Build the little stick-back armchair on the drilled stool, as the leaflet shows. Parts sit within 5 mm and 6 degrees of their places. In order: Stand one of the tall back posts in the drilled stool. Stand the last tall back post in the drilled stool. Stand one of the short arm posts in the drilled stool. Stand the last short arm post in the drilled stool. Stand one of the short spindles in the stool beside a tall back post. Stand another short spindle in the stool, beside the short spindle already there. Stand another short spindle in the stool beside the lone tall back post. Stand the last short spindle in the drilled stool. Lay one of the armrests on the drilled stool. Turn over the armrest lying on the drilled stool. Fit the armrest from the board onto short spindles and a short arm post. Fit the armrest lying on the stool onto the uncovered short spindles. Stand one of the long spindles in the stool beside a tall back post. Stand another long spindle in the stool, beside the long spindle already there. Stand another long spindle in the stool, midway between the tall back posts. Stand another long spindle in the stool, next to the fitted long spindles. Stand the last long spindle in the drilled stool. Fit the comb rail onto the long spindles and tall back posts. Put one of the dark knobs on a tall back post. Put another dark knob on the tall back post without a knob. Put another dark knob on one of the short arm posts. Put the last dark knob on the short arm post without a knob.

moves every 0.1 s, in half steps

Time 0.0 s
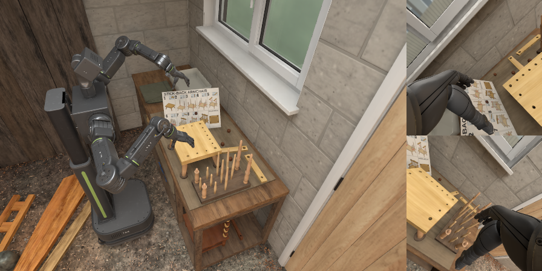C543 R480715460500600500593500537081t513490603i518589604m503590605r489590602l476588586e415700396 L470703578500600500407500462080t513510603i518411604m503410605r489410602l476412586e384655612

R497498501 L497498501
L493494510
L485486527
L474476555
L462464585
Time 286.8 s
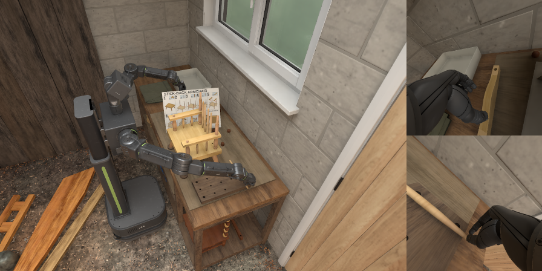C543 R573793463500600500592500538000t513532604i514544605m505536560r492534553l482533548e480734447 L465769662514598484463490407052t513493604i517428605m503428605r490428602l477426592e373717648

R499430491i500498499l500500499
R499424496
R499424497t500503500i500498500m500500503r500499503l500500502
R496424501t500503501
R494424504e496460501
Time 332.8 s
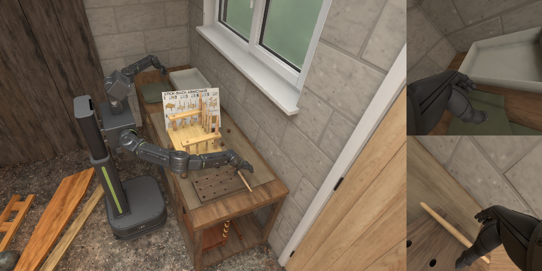C543 R566787479502600495591501541081t512490603i518589604m503589605r489590602l476588586e477726443 L418769729514598484463490407052t513493604i517428605m503428605r490428602l477426592e365726650

B500498500
B500490500
B500478499
B500466499
B500455499
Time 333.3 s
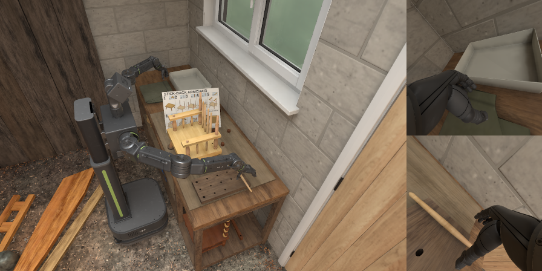C543 R569787472502600495591501541081t512490603i518589604m503589605r489590602l476588586e481726436 L422770722514598483463490408052t513493604i517428605m503428605r490428602l477426592e369726643

B501446499
B501439499
B500435498
B500433498
B500433498
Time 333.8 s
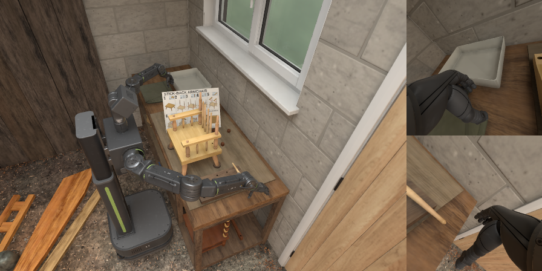C543 R584787438502600495591500541081t512490603i518589604m503589605r489590602l476588586e493726406 L438769689514598484463490408052t513493604i517428605m503428605r490428602l477426592e382726614

B500436499
B500441499
B501449499
B501458499
B500469499
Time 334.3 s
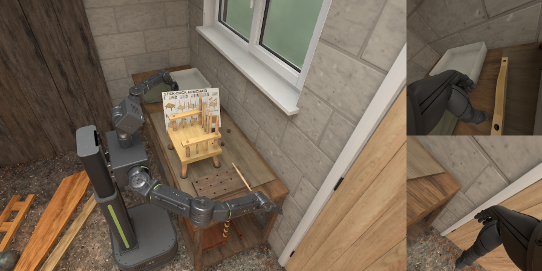C543 R595787412501600496591501540081t512490603i518589604m503589605r489590602l476588586e505726379 L450769663514598484462490408052t513493604i517428605m503428605r490428602l477426592e395726587

B500480499
hold
hold
hold
hold
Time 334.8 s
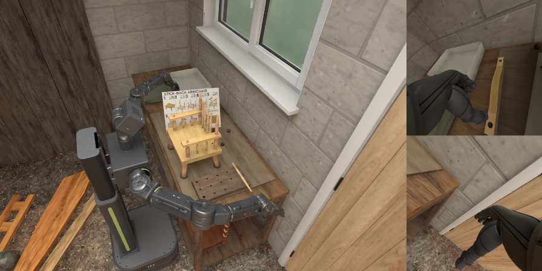C543 R596787409502600495592501540081t512490603i518589604m503589605r489590602l476588586e507726374 L451769661514598483462490408052t513493604i517428605m503428605r490428602l477426592e397726582

R499500496
hold
hold
hold
R497498501502500501500i500498501r500499500
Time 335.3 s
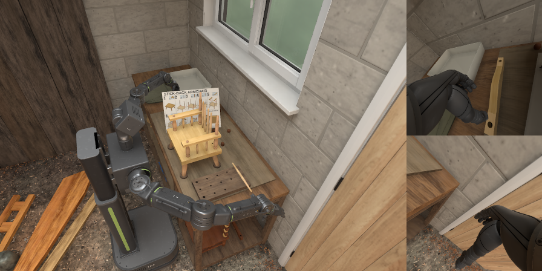C543 R596787409501600495592501540081t512490603i518589604m503589605r489590602l476588586e507726374 L451769661514598484462490408052t513493604i517428605m503428605r490428602l477426592e397726582

R493498508508500502500t500505501i500491501m500494500r500493500l501496502
R490500518516498503500t500511501i500486501m500488500r500488500l501491504
R483500532527496507500t500512501i500487500m500488500r500488500
R480502544537494508500t500512500i500489500m500488500r500488500l500495503
R477504552543494510500t500511500i500488500m500488500r500488500l500493503
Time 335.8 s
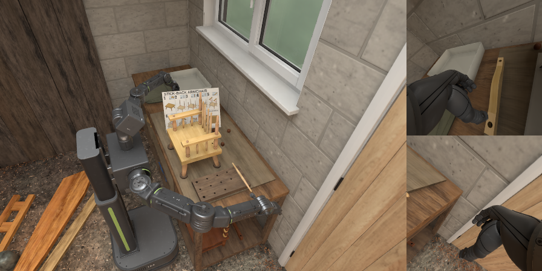C543 R594787415497599512591497542056t512504605i518571605m503574605r489574602l477579590e506728373 L451769661514598484462490408052t513493604i517428605m503428605r490428602l477426592e397726582

R477504553545494510500t500512500i500488500m500488500r500488500l500489502
R477504552545494510500t500512500i500488500m500488500r500488500l500485501
R477504553545494510500t500511500i500495500m500489500r500495500l500488500
R477506553545494510500t500508500i500496500m500495500r500495500l500495500
R477506553545494510500t500503500m500497500r500496500l500496500
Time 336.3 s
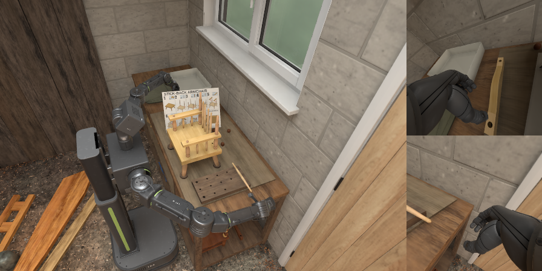C543 R589788428489590542589490544027t512520605i517559605m503559606r489561602l477563592e506736372 L451769661514598484462490408052t513493604i517428605m503428605r490428602l477426592e397726582

R477506553544494512500i500498500l500497500
R476506555544494512500t501505499i500496499m500497499
R476506555545496510500t500501500i500499500m500499500
R476508555545496510500i500501500
R477508553545496510500e496566520
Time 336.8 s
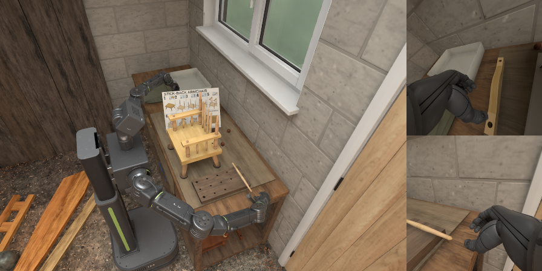C543 R584789441480571568589483543023t513521605i517557605m503558605r490558602l477560592e505746373 L451769661514598484462490408052t513493604i517428605m503428605r490428602l477426592e397726582

R478508556545494510500e495572530
R476508555545494510500e495574534
R476508555545494510500e494572540
R477510553545494510500e492570546
R480510548541496511500e493566548
